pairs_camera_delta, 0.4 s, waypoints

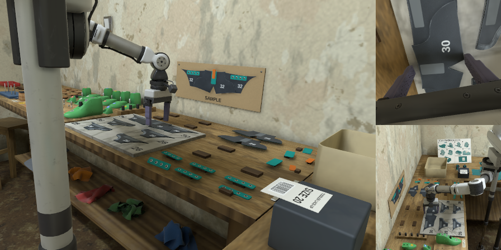R -118 -20 1063, -6 97 24, -55 17 -82, 95. Base. Camera 280, 6 -97 -24

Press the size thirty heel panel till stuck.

position x=-7 y=-6 z=+11 | base forward=+0 left=+0 turn_left=+0.0
